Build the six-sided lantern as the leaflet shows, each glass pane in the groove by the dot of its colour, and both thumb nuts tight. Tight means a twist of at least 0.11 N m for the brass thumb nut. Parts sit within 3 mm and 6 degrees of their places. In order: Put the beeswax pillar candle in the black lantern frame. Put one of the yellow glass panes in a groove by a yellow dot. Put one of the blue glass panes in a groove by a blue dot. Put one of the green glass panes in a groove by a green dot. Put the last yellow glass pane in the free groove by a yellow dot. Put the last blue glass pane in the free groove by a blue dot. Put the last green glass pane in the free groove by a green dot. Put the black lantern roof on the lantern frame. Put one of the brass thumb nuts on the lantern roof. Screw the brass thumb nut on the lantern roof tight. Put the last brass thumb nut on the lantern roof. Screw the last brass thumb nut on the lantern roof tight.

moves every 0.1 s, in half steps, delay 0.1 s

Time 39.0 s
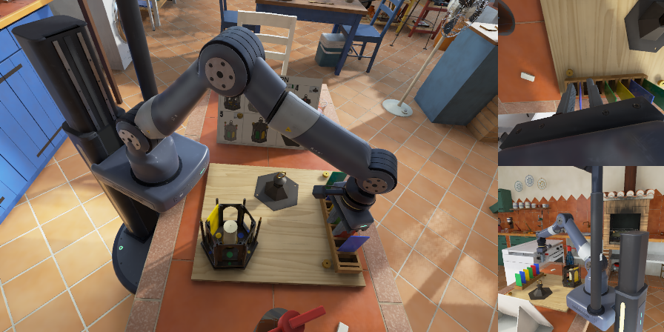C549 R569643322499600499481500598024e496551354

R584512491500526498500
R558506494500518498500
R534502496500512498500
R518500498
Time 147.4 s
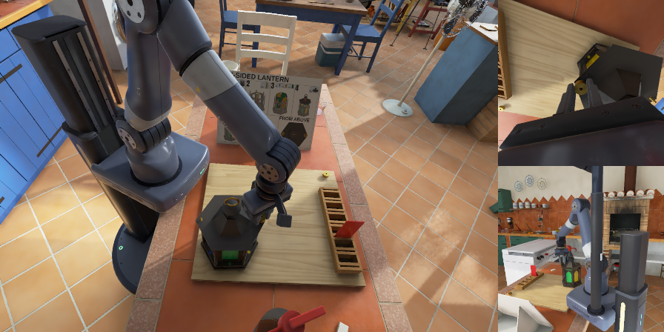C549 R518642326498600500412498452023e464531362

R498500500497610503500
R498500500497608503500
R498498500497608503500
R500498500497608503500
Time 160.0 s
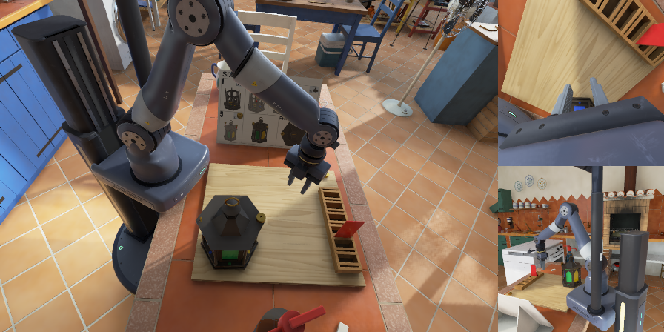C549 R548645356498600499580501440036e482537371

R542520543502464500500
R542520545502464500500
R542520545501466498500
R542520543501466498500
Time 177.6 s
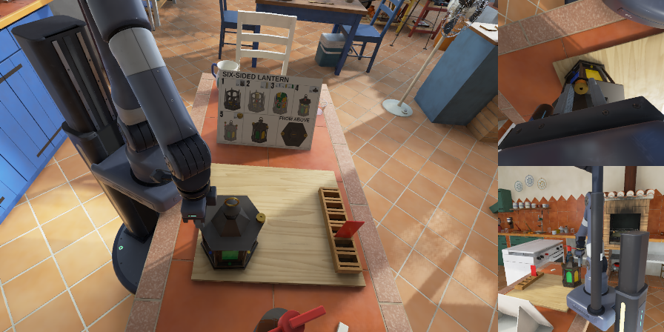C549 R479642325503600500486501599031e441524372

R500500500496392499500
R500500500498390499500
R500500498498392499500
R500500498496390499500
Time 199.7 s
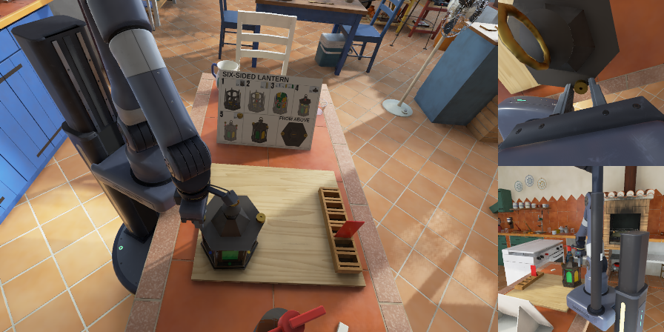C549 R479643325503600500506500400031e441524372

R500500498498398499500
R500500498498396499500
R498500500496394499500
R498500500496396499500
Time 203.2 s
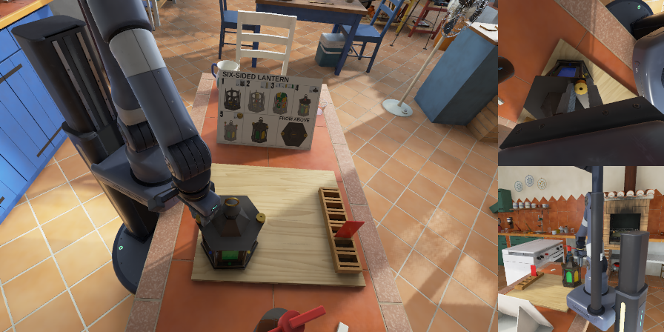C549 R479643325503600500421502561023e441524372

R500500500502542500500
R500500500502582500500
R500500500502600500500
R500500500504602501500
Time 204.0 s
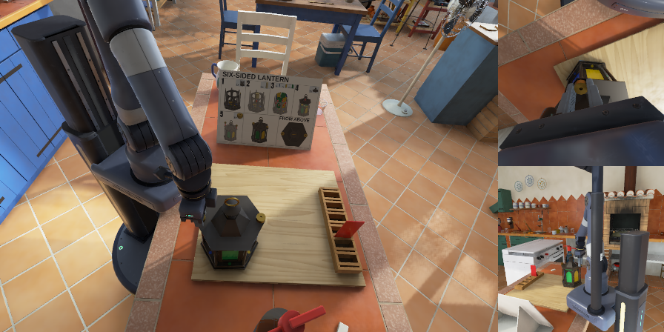C549 R479643325502600499517501599023e441524372

R500500500504604501500
R500500500506604501500
R500500500506602499500
R500500500504604499500
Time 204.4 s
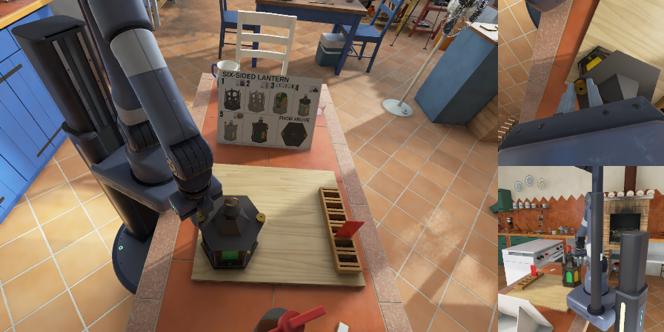C549 R479643325502600499581499559023e442524372

R500500500504602499500
R500500500504602499500
R500500500504604499500
R500500500504602501500
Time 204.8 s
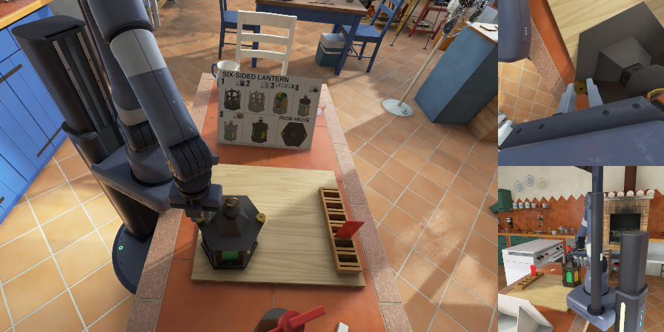C549 R479643325502600500599498485023e442524372

R500500500504604501500
R500500500502602501500
R500500500502604501500
R500500500502606500500
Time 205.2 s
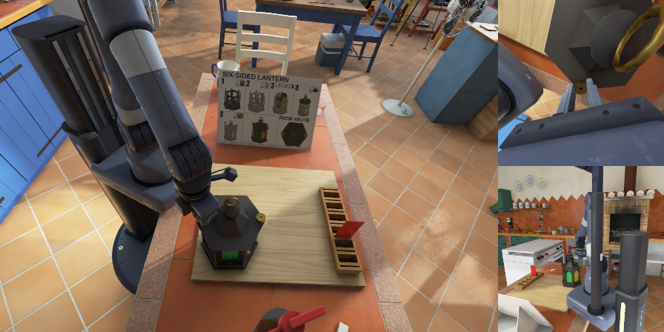C549 R479643325502600501562499421023e442524372

R498500500502604500500
R498498500504596501500
R498498500502562501500
hold
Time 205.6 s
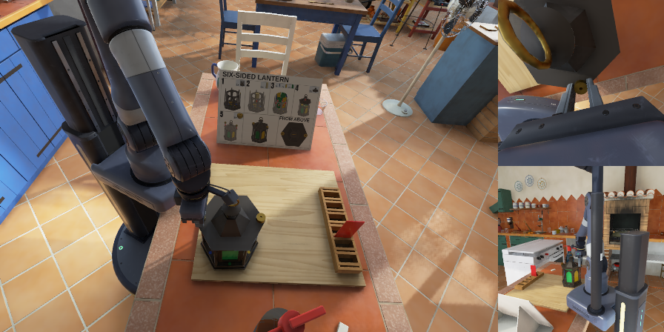C549 R479643325503600501490501400024e441524372

R500500500
R500500500502502500500
hold
hold
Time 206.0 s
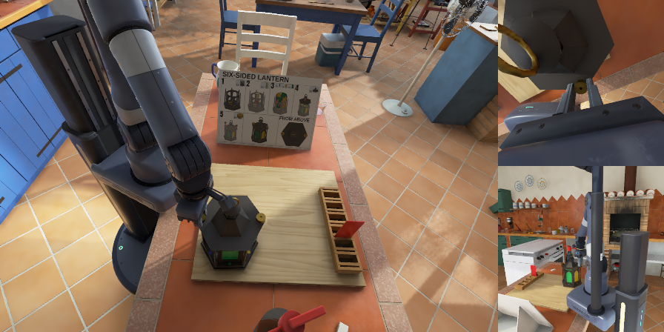C549 R479643325503600500480501402024e441524372

R500500500500500500514
R500500500500500500512
hold
hold
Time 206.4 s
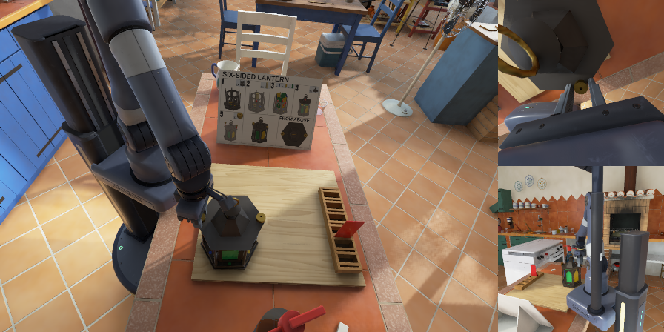C549 R479643325503600500480501402034e441524372

R500496500
R500482500
R500462500
R504438499500496500500
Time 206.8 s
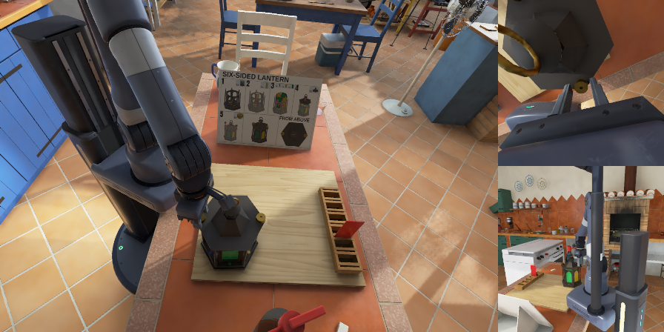C549 R479641325503600500480501402036e441524373

R510420500500492500500
R518412500500486502500
R529410499500478502500
R537414499500470502500
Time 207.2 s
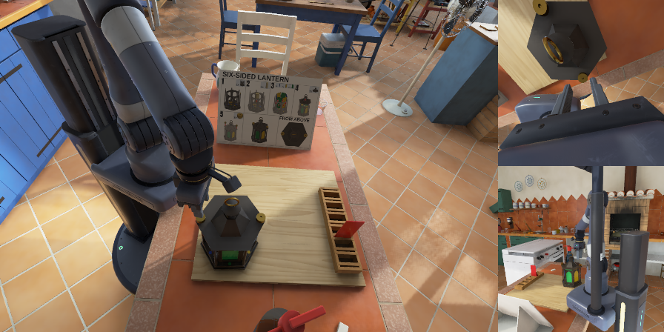C549 R481625325502600500486501401036e434524381

R541422500500468502500
R544430502500468502500
R541436500500468502500
R533448498500474502500
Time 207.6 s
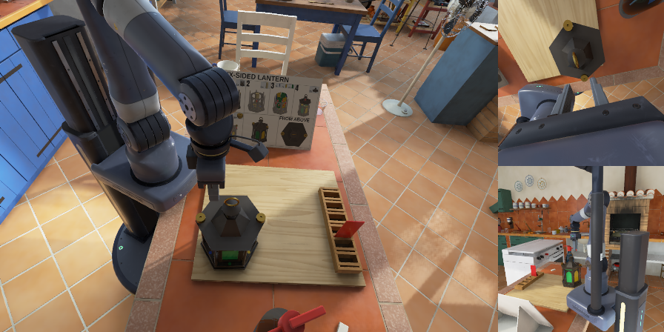C549 R490608325501600500508500400036e433524382

R520464499500484500500
R512480499500492500500
R506490501500494500500
R502496500
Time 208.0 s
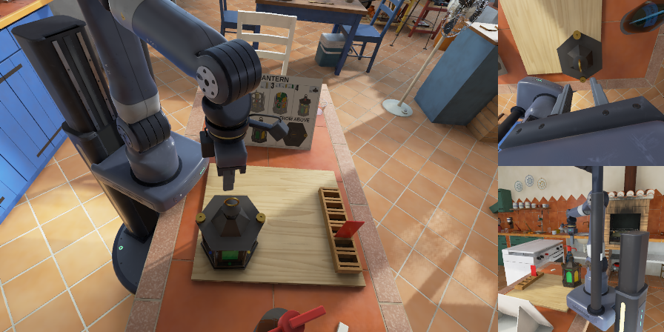C549 R495599325500600500522500402036e435524380

hold
hold
hold
hold
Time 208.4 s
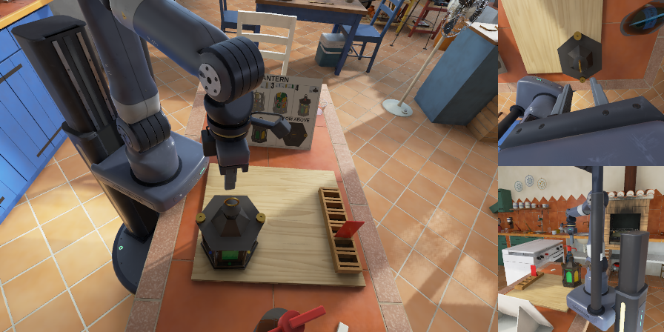C549 R496598325500600500524500403036e435524380

hold
hold
hold
hold
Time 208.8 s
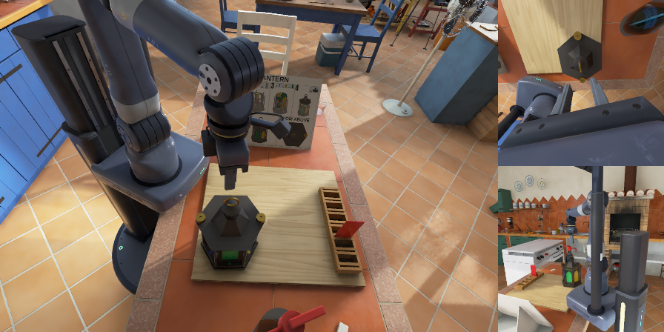C549 R496599325500600500524500403036e435524380

hold
hold
hold
hold
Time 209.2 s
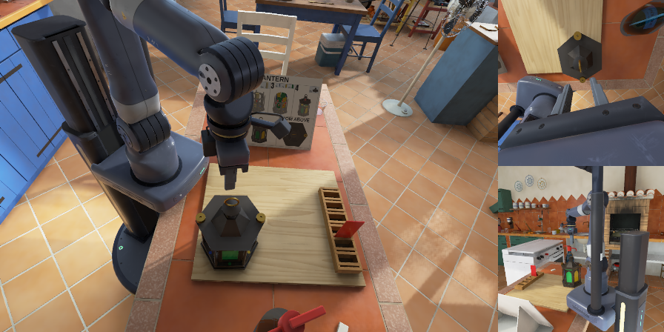C549 R496599325500600500524500403036e435524380

done
